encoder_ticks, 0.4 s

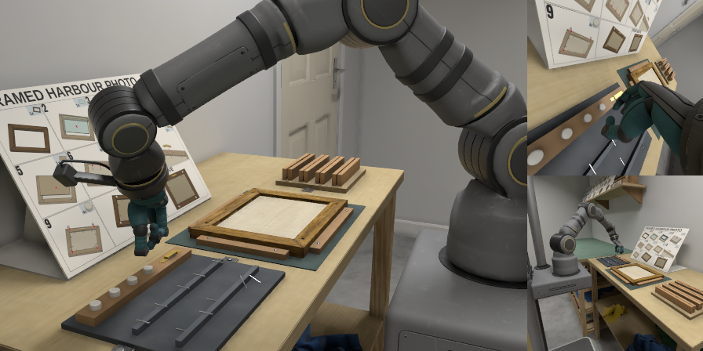R joints -28 41 8 79 -36 75 122, 496 190 57, -3 10 -99, 28 -95 -10, 8, tips 14 23 91, 15 51 91, 5 36 62. Torso joints 539. Base. Camera 88 725 352, 39 -88 -27, -91 -40 0
1725,2510,2137,2947,1643,2905,3439,8,14,23,91,15,51,91,5,36,62,539,0,0,2048

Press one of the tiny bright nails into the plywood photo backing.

1581,2727,2143,2633,1752,3200,3761,1,14,27,91,14,51,92,5,36,63,539,0,0,2048
